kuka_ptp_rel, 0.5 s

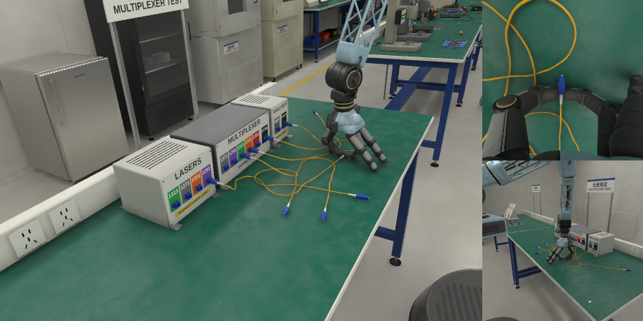R joints 35 58 25 117 110 -27 73, 575 -145 2, -6 -6 -100, -90 43 3, 6, tips 0 -18 156, 30 121 161, 0 12 159, -30 122 160. Torso joints 609. Camera 516 1005 585, 31 -83 -46, -95 -32 -7

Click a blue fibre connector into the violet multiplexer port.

PTP_REL {A1 0.92, A2 -1.41, A3 1.21, A4 0.68, A5 1.44, A6 -0.97, A7 -1.36}
GRIP(0.0)
SET_thumb({thumb_x 0.0, thumb_y 4.2, thumb_z -2.4})
SET_index({index_x 0.0, index_y -11.8, index_z 7.8})
SET_middle({middle_x 0.0, middle_y -5.5, middle_z -4.3})
SET_ring({ring_x 0.0, ring_y -9.6, ring_z 6.6})
